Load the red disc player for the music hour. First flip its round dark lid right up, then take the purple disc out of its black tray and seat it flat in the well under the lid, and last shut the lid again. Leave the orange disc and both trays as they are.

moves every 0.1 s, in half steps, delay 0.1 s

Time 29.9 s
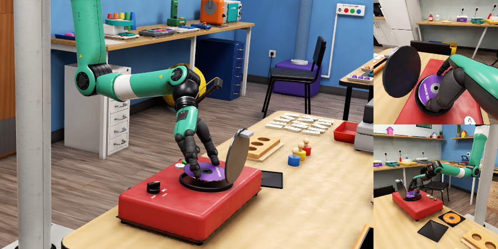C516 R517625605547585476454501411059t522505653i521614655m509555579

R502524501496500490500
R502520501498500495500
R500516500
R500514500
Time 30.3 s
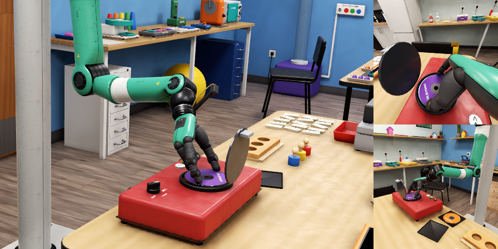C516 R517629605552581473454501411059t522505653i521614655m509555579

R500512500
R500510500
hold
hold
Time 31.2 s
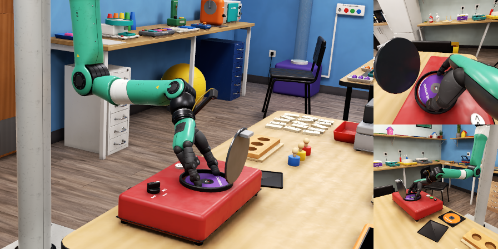C516 R517632605552581473454501411058t522505653i521614654m509554584

Rt499493499i500502500m500500507
R502502501t499492499m500500505
R502498501t499491499
R501490503t499491499
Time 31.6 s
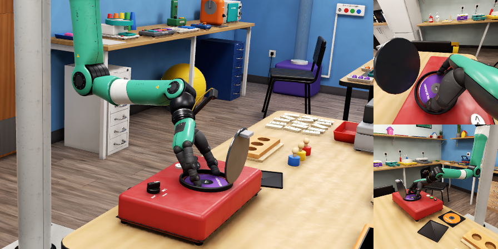C516 R517631605552581473454501411060t522504654i521615655m509554593

R503480503t499490499
R504472502t500490499
R502464501
R500460500t500499499
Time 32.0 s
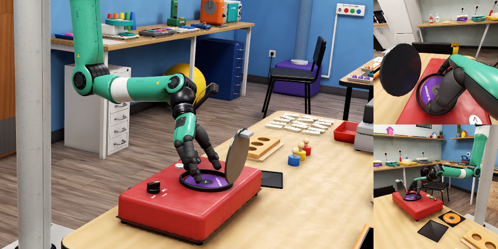C516 R517627605552581473454501411069t521495653i521616655m509554593

R500462500t500504500
R502470501t500505500
R500484500
hold
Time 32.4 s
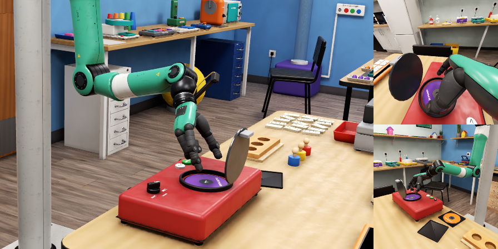C516 R517619605552581473454501411066t521499653i521616655m509554593

hold
hold
R508472497502500505500t500507500i500494500
R516440492506500511500t500513500i500489500
R522418487508500516500t500514500i500488500
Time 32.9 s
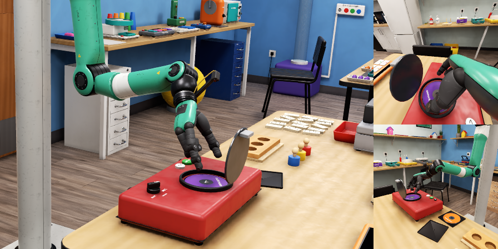C516 R518617605551582474454500411064t521500653i521615655m509554593

R525406486510500519500t500513500i500488500
R531400482511500522500t500502500i500498500
R541404478511500522500t501505500i501495500m500500498
R560428470509500515500t500502500i500496500m500500501
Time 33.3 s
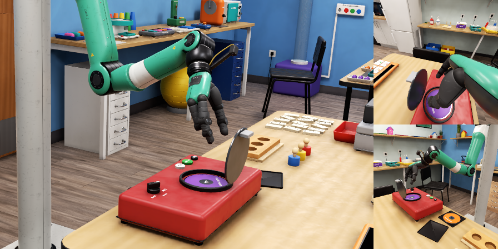C516 R523598602539590479453500411042t521515653i521601655m509554593

R571462462t500504500m500500501
R566500464m500500501
R550528473t501507500i501494500m500500497
R528538485t500500501i500499500m500500499
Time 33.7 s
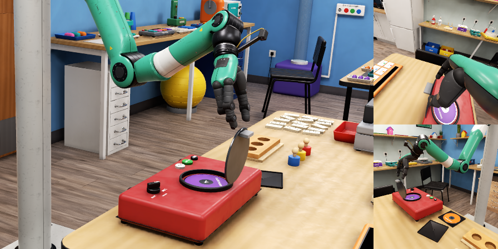C516 R537590594533593483453501412038t521518653i521598655m509554593

R513534494t500500501m500500501
R504520500t500498500m500500502
hold
Ri500501500
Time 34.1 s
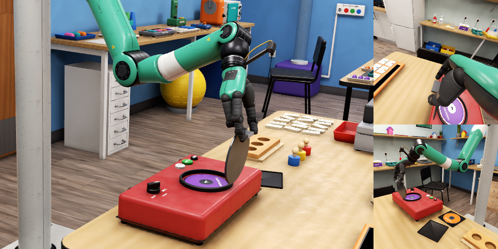C516 R540596593533593483453500412036t522519654i522596655m509554593

hold
Rt500503500i500497500
Rt500509500i501491500
Rt500512500i501488500
Rt500511500i501488500
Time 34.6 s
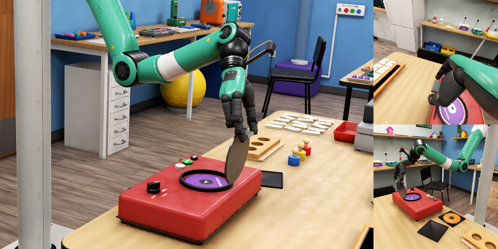C516 R540596593533593483453500411032t522522653i522594655m509554593

Rt500499500i500499500
Rt500501499i500497499m500500498
Rt500506498i501492498m500499496
Rt500510498i501489498
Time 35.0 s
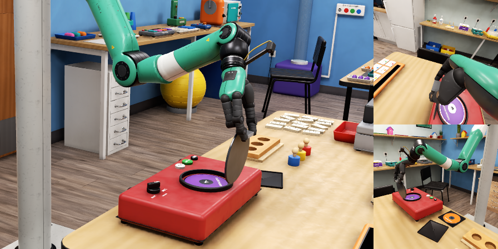C516 R540596593533593483453500412021t522529653i522587654m509554591

R500500500t500508499m500500496
Rt501509499i502489498m500500496
R499500502t501510499i502488498m500500496
R491498505t501510498m500500496
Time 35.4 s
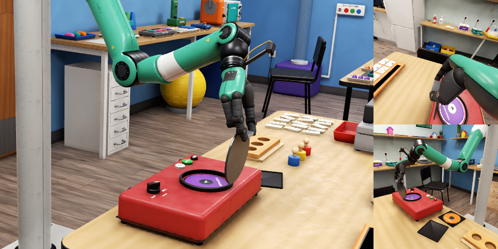C516 R540596593534593483453500412019t522530653i523586655m509554586

R481498510498500499500m500500496
R467498517m500500496
R455498525499500497500
R442506531m500501497
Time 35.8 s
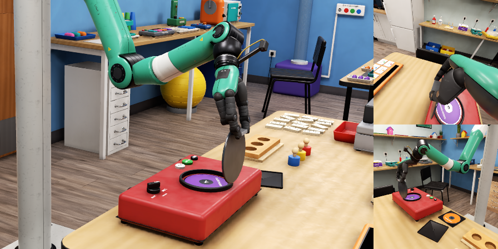C516 R533595596535592482453500411019t522531653i523586655m509554582

R434514534499500497500
R431526537499500497500
R430538539499500497500m500501498
R434548536497500497500
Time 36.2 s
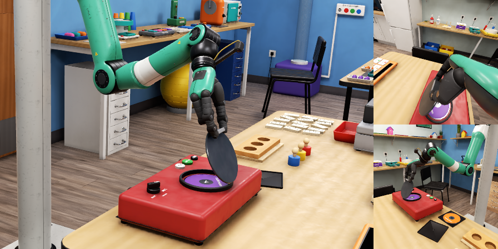C516 R520599603537591481454500411019t522531653i523585655m509555580

R440556532497500497500
R450562527499500497500
R461562523500500496500
R472558517
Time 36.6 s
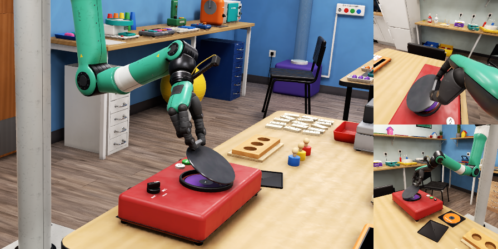C516 R507613610540589479454500411018t522531652i523585655m509556578

R480552513499500497500
R485542509
R491532505
R497522503
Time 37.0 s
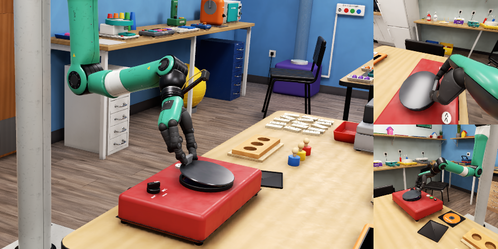C516 R504622612541589479454500411019t522531653i523586655m509556578

R498514504
R499510502501500498500
R499508502
R501506503500500500500
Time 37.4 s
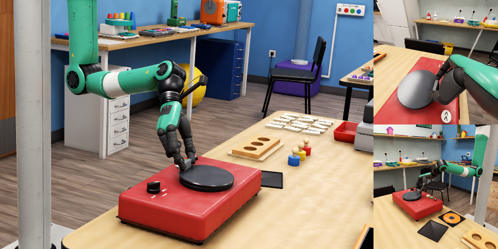C516 R503624612542588479454500411019t522531653i523586655m509556578

R502504501
R502502501
R502502501
R501504503
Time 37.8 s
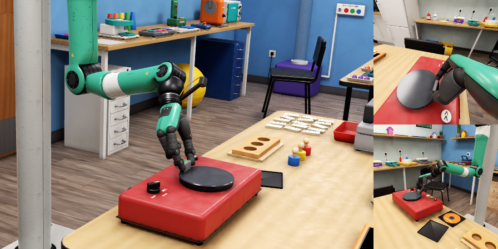C516 R503625612541588478454500411019t522531653i523586655m509556578

R501504503
R502504501
R502506501
hold
R501508503
R501510503
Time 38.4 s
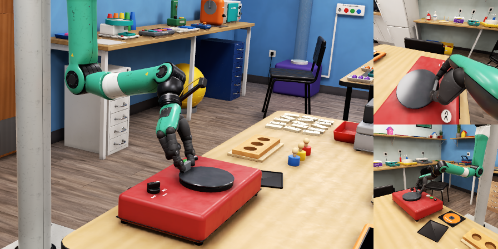C516 R503626612542588478454500411019t522531653i523586655m509556578

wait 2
R502508501t501506499i501491498
R502506501t500502500i500497500
Rt500499500i500501500
R502504501t500499500i500501500
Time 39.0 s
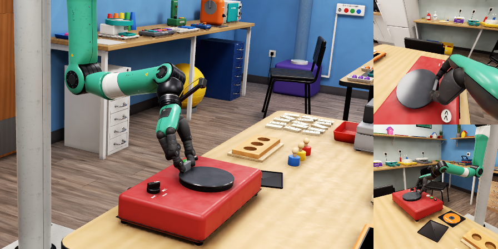C516 R503626612542588478454500411021t522530653i523587655m509556578

R502500501t500498500i500501500
R502496501t500497500i500502500
R501482498t500494500i499506500m500499502
R501466498t499488500i498512499m500499507
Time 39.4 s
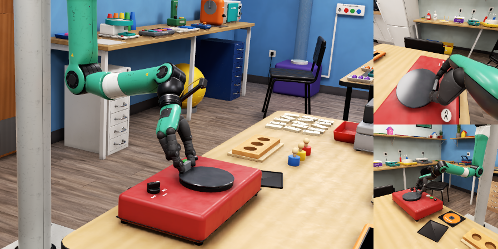C516 R503626612541588479454500411024t522528653i523590655m509556578

R500450500t499484500i498516499m500498509
R500438500t499484500i499514499m500498509
R500426500m500500508
R501418498
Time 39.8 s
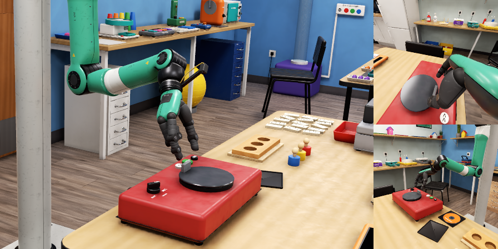C516 R503612612542588478454500411050t521510653i521607654m509553589

R503420499
R500428500m500501502
R500442500
R500458500
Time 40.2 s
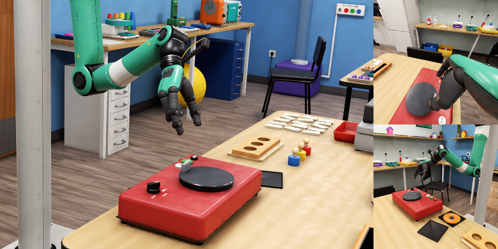C516 R503597612542588478454500411053t521508653i521608654m509554592

R501476498
hold
hold
hold
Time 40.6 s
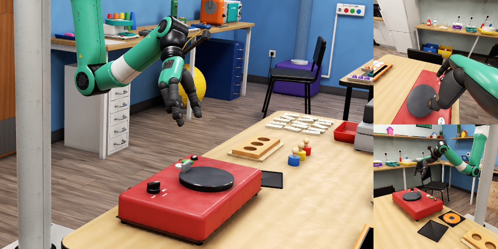C516 R503593612541588479454500411053t521508653i521608654m509555593

hold
hold
hold
hold
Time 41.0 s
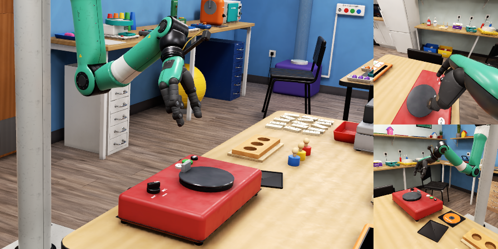C516 R503593612541588479454500411053t521508653i521608654m509555593

hold
hold
hold
hold
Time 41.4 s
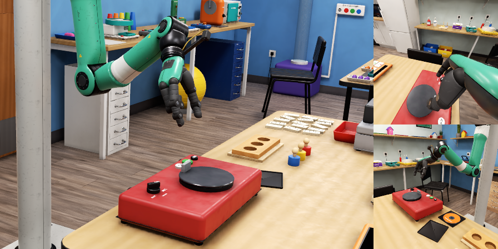C516 R503593612541588479454500411053t521508653i521608654m509555593

done
